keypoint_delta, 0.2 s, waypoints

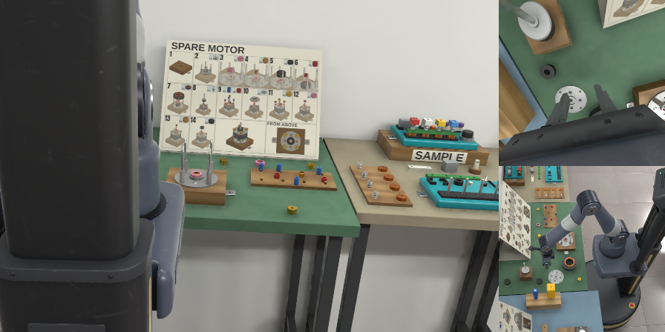R -281 401 1132, 1 100 0, 100 -1 1, 49. Base. Camera 491, 3 38 92, 100 -7 0

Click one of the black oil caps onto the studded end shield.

R459521526498500501498500501 B500500500
